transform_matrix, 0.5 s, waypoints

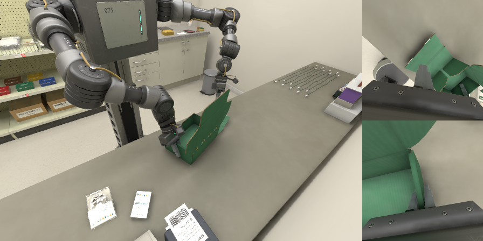R 571 -70 32, 47 5 -88, 12 -99 1, 9. L 492 303 92, 21 -28 -93, 56 -74 36, 0. Camera 883 -397 630, -52 54 -66, 69 72 4
right matrix: 0.875 0.120 0.470 0.571 0.111 -0.993 0.047 -0.070 0.472 0.011 -0.881 0.032; gripper: 0.009
left matrix: 0.797 0.565 0.214 0.492 0.604 -0.745 -0.284 0.303 0.000 0.355 -0.935 0.092; gripper: 0.000

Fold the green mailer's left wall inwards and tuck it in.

right matrix: 0.862 0.117 0.494 0.573 0.111 -0.993 0.042 -0.070 0.495 0.019 -0.868 0.027; gripper: 0.008
left matrix: 0.989 0.080 0.123 0.502 0.134 -0.832 -0.538 0.344 0.059 0.548 -0.834 0.028
